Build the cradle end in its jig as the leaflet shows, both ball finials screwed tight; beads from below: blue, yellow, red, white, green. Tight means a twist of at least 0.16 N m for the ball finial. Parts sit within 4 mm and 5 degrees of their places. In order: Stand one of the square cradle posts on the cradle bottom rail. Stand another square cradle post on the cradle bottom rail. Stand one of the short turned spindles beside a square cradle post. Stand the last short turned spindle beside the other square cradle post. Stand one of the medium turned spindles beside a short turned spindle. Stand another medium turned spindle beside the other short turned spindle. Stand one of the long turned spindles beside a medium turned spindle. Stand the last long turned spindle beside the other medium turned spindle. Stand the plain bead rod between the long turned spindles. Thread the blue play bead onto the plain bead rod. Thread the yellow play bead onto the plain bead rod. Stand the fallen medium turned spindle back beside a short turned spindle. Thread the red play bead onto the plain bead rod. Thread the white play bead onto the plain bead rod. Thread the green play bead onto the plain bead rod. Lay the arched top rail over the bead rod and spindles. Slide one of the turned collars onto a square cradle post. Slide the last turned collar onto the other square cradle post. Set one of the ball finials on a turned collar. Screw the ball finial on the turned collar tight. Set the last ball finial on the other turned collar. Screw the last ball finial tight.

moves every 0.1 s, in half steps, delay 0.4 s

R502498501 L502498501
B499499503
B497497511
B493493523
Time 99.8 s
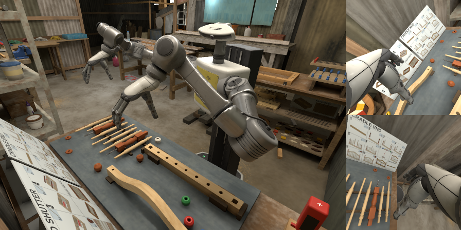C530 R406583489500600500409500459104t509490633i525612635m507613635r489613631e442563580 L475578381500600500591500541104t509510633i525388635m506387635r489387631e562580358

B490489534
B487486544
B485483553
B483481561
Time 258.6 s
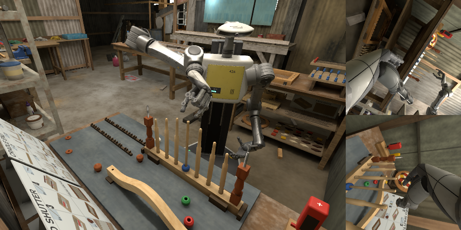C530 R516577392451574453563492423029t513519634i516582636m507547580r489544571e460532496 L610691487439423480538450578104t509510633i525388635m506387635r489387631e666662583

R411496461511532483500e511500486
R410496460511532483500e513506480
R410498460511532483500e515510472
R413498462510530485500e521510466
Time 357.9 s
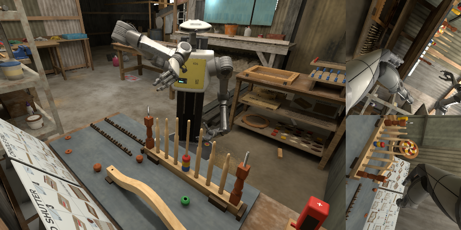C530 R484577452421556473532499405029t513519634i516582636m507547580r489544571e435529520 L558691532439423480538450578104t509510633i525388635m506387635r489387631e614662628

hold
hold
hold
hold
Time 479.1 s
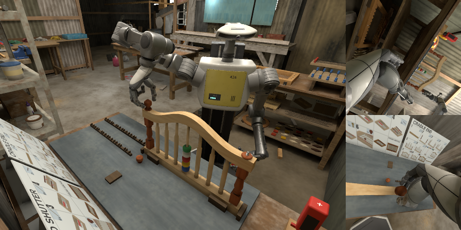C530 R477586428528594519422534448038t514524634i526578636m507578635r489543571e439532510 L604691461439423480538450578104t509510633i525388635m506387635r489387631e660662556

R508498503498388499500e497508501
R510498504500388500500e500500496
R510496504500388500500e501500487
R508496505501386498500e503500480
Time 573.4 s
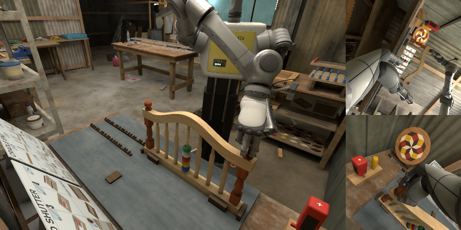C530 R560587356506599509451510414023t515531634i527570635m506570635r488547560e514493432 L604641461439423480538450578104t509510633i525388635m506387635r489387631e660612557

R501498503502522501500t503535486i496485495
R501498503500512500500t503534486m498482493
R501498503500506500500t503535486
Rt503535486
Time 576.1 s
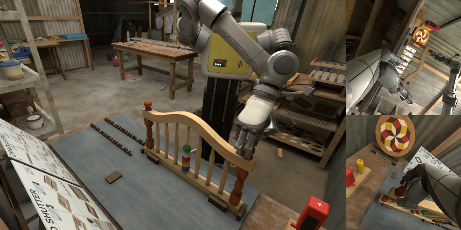C530 R560585356508599507427511433042t514521634i526580635m507579635r489543571e521493431 L604641460439423480538450578104t509510633i525388635m506387635r489387631e660612557

R566446534
R579448540
R582448542
R582450542
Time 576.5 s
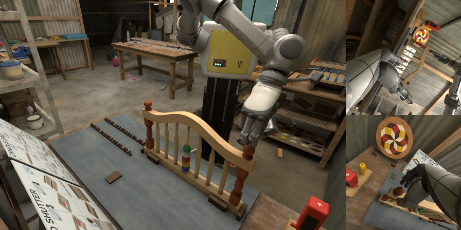C530 R566574358508599507427511433042t514521634i526580635m507579635r489543571e524487434 L604641460439423480538450578104t509510633i525388635m506387635r489387631e660612557

R573454538e555480518
R560462533
R542472524
R524484515
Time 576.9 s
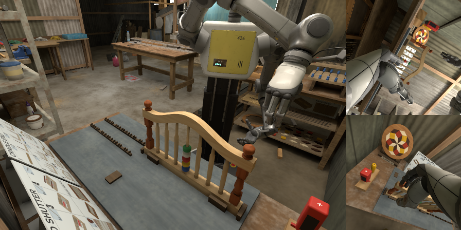C530 R584563366508599507427511433042t514521634i526580635m507579635r489543571e535481437 L605641460439423480538450578104t509510633i525388635m506387635r489387631e660612556

R509492508
hold
hold
hold
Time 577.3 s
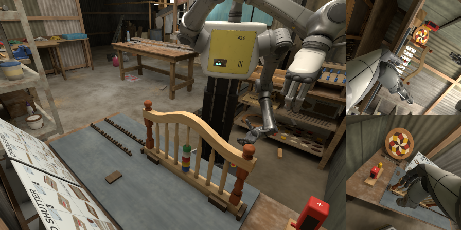C530 R594557371508599507427511433042t514521634i526580635m507579635r489543571e542478440 L605641461439423480538450578104t509510633i525388635m506387635r489387631e660612556

hold
hold
hold
hold
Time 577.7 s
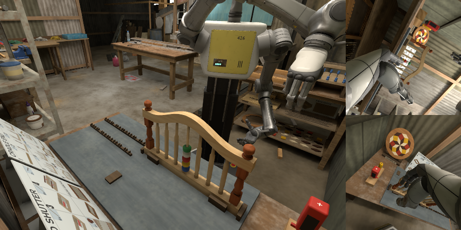C530 R595557372508599507427511433042t514521634i526580635m507579635r489543571e542478440 L604641460439423480538450578104t509510633i525388635m506387635r489387631e660612556

hold
hold
hold
hold
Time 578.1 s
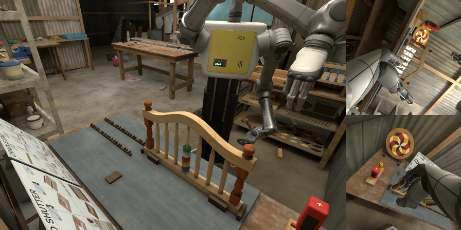C530 R595557372508599507427511433042t514521634i526580635m507579635r489543571e542478440 L604641460439423480538450578104t509510633i525388635m506387635r489387631e660612556

hold
hold
hold
hold
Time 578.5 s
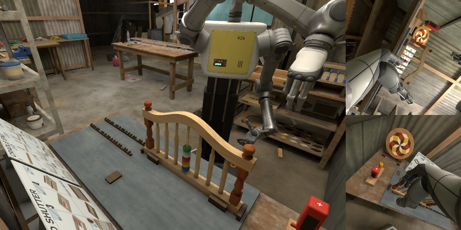C530 R595557372508599507427511433042t514521634i526580635m507579635r489543571e542478440 L604641460439423480538450578104t509510633i525388635m506387635r489387631e660612556

done
